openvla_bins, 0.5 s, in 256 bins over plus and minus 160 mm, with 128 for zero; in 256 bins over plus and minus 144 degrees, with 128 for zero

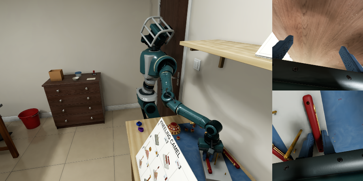R 390 373 807, 5 91 40, -98 -5 21, 21. L 251 -503 1763, 79 35 51, 37 40 -84, 110. Base. Camera 733, -3 -91 -41

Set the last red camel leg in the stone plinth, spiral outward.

129 112 121 128 128 128 57 128 128 128 128 128 128 255 128 128 128
